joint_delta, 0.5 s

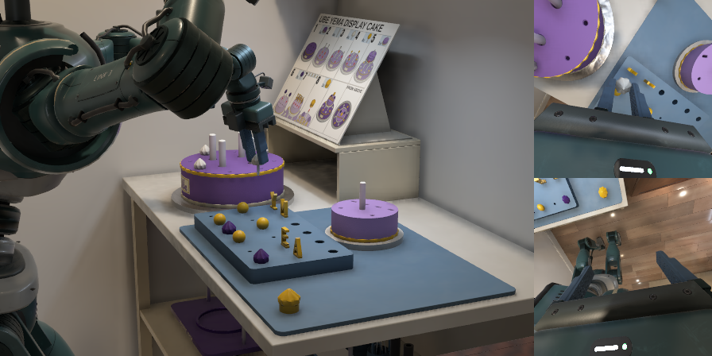R joints 128 69 -75 131 -43 115 -105, 231 -260 375, 0 0 -100, 0 -100 0, 110. L joints 90 49 -92 103 75 -85 77, 508 243 150, 23 10 -97, 38 -92 -1, 26. Torso joints 406. Base. Camera -88 -1372 557, 35 90 -26, 93 -36 -1

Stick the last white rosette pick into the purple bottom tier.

R500500500500500501500500 L497559508356521542300475
